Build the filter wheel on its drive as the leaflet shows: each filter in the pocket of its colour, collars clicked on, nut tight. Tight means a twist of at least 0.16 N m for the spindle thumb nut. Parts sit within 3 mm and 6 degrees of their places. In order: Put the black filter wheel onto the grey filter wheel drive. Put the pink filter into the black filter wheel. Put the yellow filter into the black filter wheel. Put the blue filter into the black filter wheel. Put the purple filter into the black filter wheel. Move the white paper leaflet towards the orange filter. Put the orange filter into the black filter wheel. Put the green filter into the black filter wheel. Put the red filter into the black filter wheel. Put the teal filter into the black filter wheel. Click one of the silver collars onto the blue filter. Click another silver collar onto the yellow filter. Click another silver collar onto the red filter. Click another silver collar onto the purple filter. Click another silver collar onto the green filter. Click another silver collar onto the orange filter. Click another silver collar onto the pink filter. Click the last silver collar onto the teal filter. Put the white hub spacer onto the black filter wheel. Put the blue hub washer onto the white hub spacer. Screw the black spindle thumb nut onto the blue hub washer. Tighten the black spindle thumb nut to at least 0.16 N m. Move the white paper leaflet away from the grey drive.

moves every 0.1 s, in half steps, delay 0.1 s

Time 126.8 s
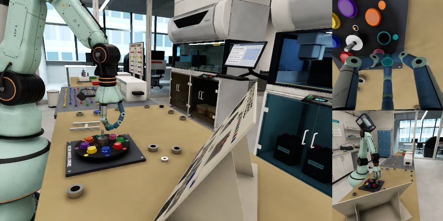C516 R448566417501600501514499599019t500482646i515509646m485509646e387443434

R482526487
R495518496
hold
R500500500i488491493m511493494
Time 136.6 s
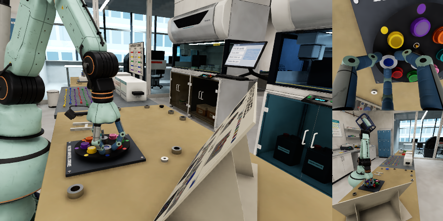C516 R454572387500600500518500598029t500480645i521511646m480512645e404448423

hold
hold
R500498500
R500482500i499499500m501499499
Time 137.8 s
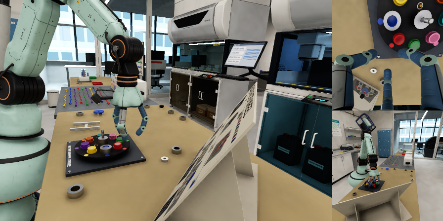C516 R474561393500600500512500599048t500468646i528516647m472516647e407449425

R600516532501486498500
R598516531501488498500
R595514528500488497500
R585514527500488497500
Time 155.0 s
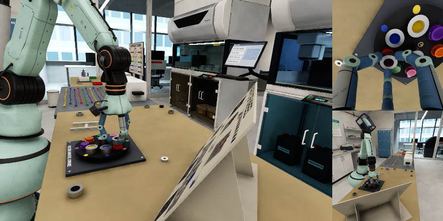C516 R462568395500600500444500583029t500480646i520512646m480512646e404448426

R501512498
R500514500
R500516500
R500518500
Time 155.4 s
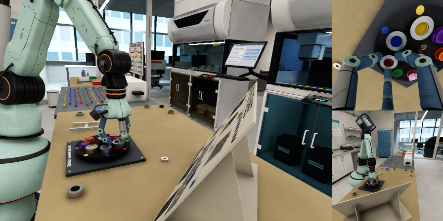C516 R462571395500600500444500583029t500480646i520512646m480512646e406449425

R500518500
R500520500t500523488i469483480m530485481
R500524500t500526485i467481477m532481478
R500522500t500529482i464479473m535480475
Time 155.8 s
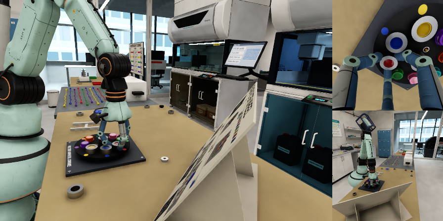C516 R462573395500600500444500583028t500481645i520512645m479512645e408449425

Ri465480474
Rt500528483
Ri465480475
R502518501
R502506501
R500494500t500522488i472484483m528484483
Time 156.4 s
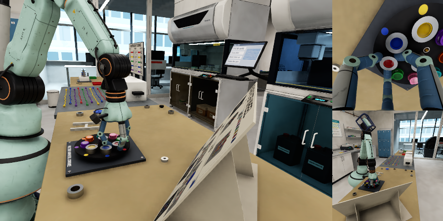C516 R462573395500600500444500583028t500481645i520511644m479512645e408449424

R500494500t500508497i489494496m510494496
Rt500499500i500500499m499500500
Rt500497500i502501499m498501500
Rt500497500i502501499m497501500
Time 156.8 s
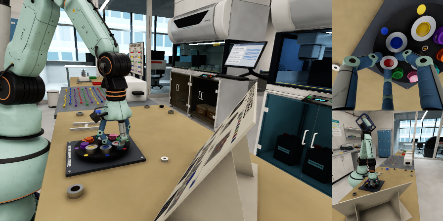C516 R462572395500600500444500583031t500480646i521512646m478513646e407449425

hold
hold
Rm501499500
R500496500
R500482500
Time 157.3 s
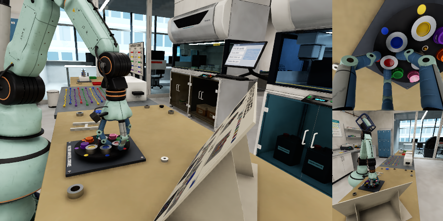C516 R462572395500600500444500583036t500477646i523513645m476513646e407449425

R502466501t500494500i503502500m498502500
R513458509t500492501i504503501m496503501
R525458520i504502501
R528474532500502500500t500496501m497502501
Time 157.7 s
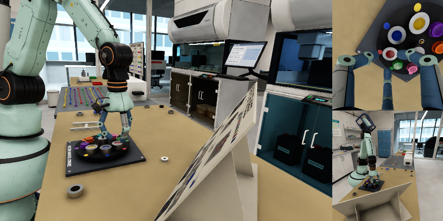C516 R464564396500600500444500583044t500471646i526515646m474515646e404447426

R523492544t500498500
R503500564500506500500
R481502582500510500500
R463502593502512501500
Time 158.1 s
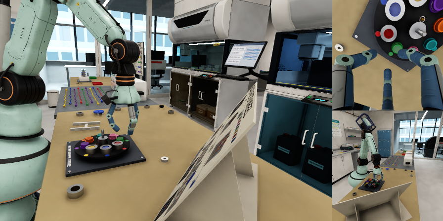C516 R467562408500600499447501585048t500468646i527516646m472516647e402447430

R454504595503514500500
R450504597503514500500
R448504595502514501500
R445504593502514501500
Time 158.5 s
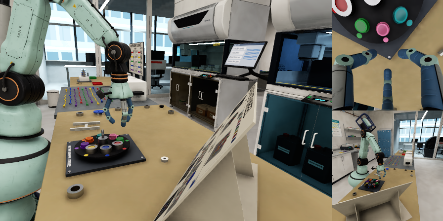C516 R457563429500600499456501590048t500468646i527516646m472516647e392444435

R443504591503514500500
R439504590503516500500
R437504586502516501500
R434504584503514503500
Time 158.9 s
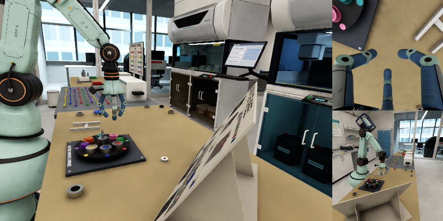C516 R444564449501600499467501594048t500468646i527516646m472516647e382442436

R430504582503514503500
R426504578503514503500
R423504579503514500500
R421504574502514501500
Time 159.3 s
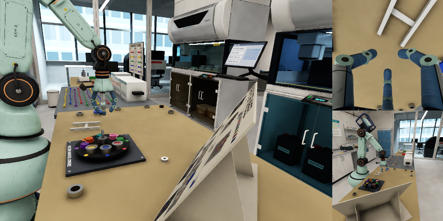C516 R429565467501600499477501597048t500468646i527516646m472516647e377441433

R420504573503514503500
R418504572503516503500
R416504568503516503500
R412504567503514503500
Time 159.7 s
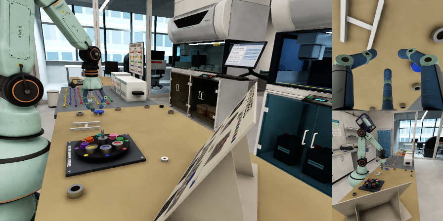C516 R412566482501600499488501599048t500468646i527516646m472516647e377441431

R413504565503512503500
R420504558502508504500
R429504550502506504500
R446502537
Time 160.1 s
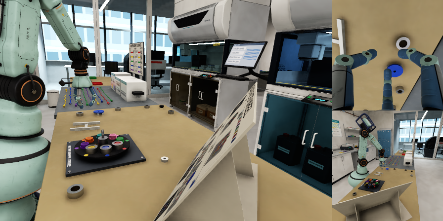C516 R394566495501600499496501600048t500468646i527516646m472516647e380442435

R465502525
R481502513
hold
hold
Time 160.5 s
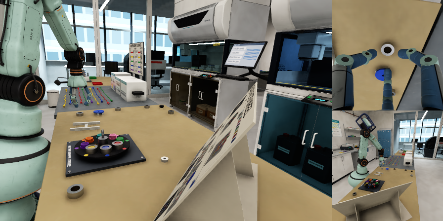C516 R387567500500600500497500600048t500468646i527516646m472516647e381442439

hold
R500516500
R500532500
R500542500
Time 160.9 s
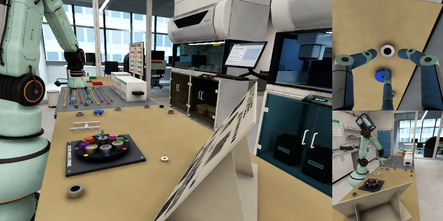C516 R387569500500600500497500600048t500468646i527516646m472516647e381443440

R500546500
R498540499
R498528499
R500514500
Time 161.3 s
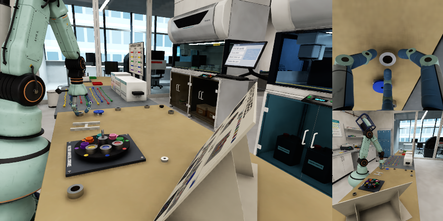C516 R387578500500600500497500600048t500468646i527516646m472516647e383445448

hold
hold
Rt500505500i497498501m505497500
hold
Rt500505500i496498500
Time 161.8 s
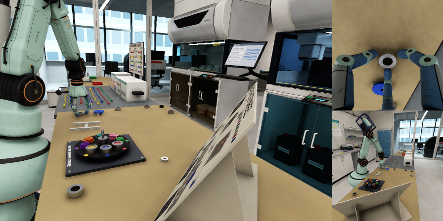C516 R387579500500600500497500600044t500470646i526515647m474515647e383445450

Rt500505500i495497500m505497500
Rt500505500i495497500m505497500
Rt500505500i495498500m505497500
Rt500501500i498499499m502499499
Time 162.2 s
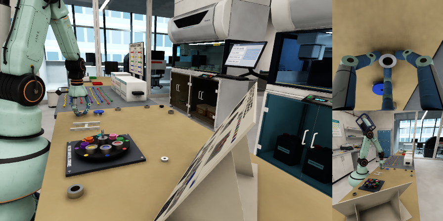C516 R387579500500600500497500600033t500476647i522512647m479512647e383445450

Rt500512495i484491492m516491492
Rt500523488i471483481m529483481
Rt500530482i463479472m537479471
R500498500
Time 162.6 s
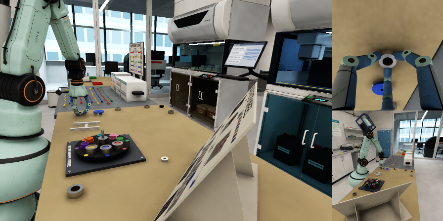C516 R387579500500600500497500600029t500478646i520511646m481511646e383445450

R501484498
R508470494
R530464478500502500500t500527484
R551464463500504500500
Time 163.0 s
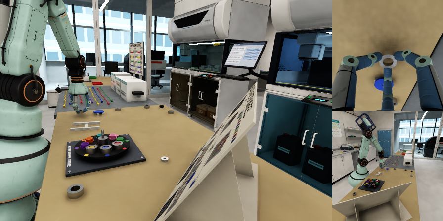C516 R389575499500600500497500600028t500479645i520511646m481511646e382444446

R571474450500506500500
R580484442498510499500
R584488441498512499500
R585488439498514499500
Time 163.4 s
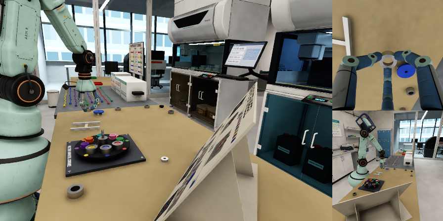C516 R404569488499600501503499600028t500479645i520511646m481511646e380442436

R582488437498516499500
R581488435497516497500
R578490430497514497500
R569490425497514497500
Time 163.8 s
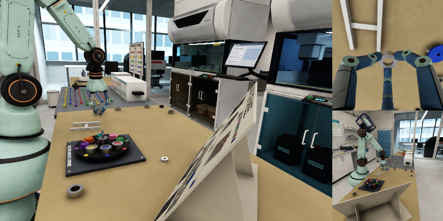C516 R422567474499600501514499599028t500479645i520511646m481511646e377441433

R559490418497514497500
R553488413498514499500
R544488408498514499500
R534488404497514497500
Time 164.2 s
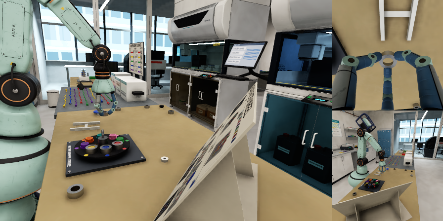C516 R434564456499600501525499597028t500479645i520511646m481511646e376441433

R523490401497516497500
R515490398497516500500
R506490396497514500500
R499490395496514499500
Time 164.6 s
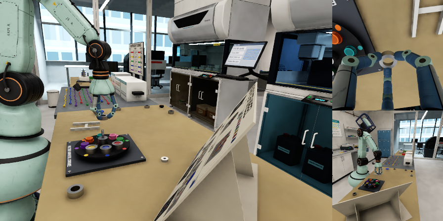C516 R438561434499600502535499594028t500479645i520511646m481511646e373441435

R493490396496516499500
R492490394497516500500
R493496396497512500500
R494506401496510502500
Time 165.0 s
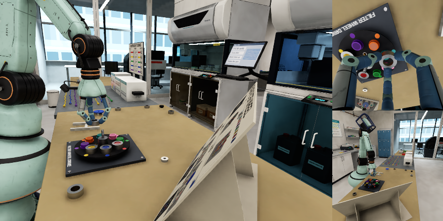C516 R437559411500600502545498589028t500479645i520511646m481511646e374441437

R495518418
R495530439
R498536463497502500500
R498534485
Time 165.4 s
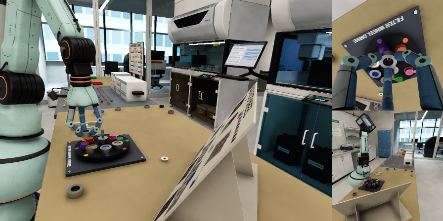C516 R436564396500600501548499587028t500479645i520511646m481511646e383442434

R498520496
hold
hold
hold
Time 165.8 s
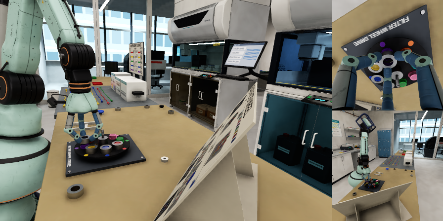C516 R435567395500600500549500587028t500479645i520511646m481511646e387443432

hold
R500504497
R500508497t500527485i464481473m537480471
R500512497
R500514500
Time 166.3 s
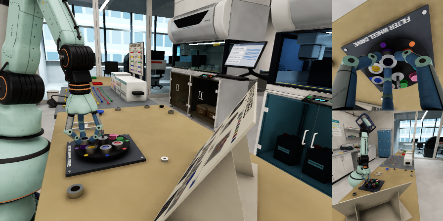C516 R435568394500600500549500587028t500479645i520512646m481511646e388443431

R500514500
R500516500
R500516500
R500518500
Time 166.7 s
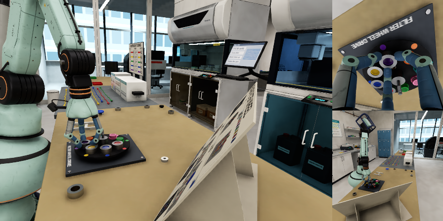C516 R435572394500600500549500587028t500479645i520512646m481511646e390443430

R500522500
R500526500
Rt500528484i465480474m535480474
hold
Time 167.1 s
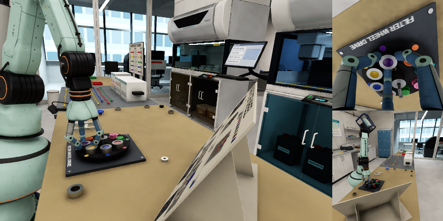C516 R436573394501600500549500587028t500479645i520511645m481511645e392444429

hold
R497506500
R497494500t500522489i471484483m528484483
R499494502t500508497i489494496m511494496
Rt500499500i501500500m500500499
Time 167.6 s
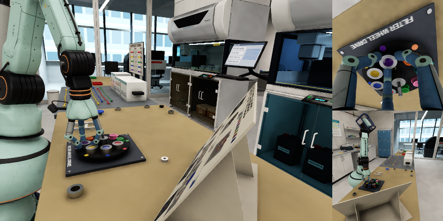C516 R436572394500600500549500587029t500479645i520511646m481511646e391443430

Rt500497500i502501500m499501499
Ri502500499
hold
R498496499
R498482499
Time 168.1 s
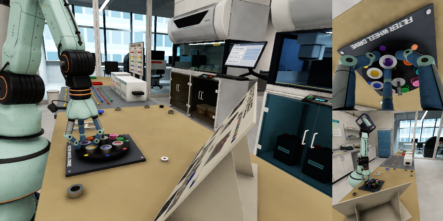C516 R435572394500600500549500587035t500476645i523512645m478512646e391443430

R500466503t500495500i504503500m496502499
R500452516t500494501i505503501m495503501
R499446531t500494501i504503501m494503501
R498460557t500496501i502502501
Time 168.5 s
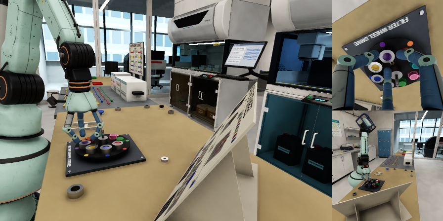C516 R435565395500600500549500587041t500472646i526514646m476514645e384442433

R499478579m498501501
R502494595502502501500i501501500
R504504602i501501500
R507508607503502500500
